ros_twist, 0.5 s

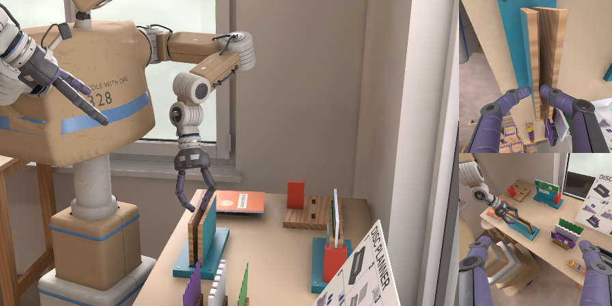R 286 -319 1265, 38 64 -66, 76 -63 -17, 126, tips 0 -74 146, 0 74 147. L 322 10 933, 26 -26 -93, 94 28 18, 11, tips 0 14 145, 0 -14 146. Base. Camera 954 -1121 1500, -41 86 -31, 90 43 0

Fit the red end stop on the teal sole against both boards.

right_twist: {linear: {x: -0.001, y: -0.002, z: 0.000}, angular: {x: 0.00, y: 0.00, z: 0.00}}
right_gripper: {position: 0.126}
right_thumb: {thumb_x: 0.000, thumb_y: 0.000, thumb_z: 0.000}
right_index: {index_x: 0.000, index_y: 0.000, index_z: 0.000}
left_twist: {linear: {x: 0.022, y: 0.056, z: 0.120}, angular: {x: -0.01, y: 0.02, z: 0.00}}
left_gripper: {position: 0.063}
left_thumb: {thumb_x: 0.000, thumb_y: 0.053, thumb_z: 0.002}
left_index: {index_x: 0.000, index_y: -0.052, index_z: 0.002}
cmd_vel: {linear: {x: 0.000, y: 0.000}, angular: {z: 0.000}}
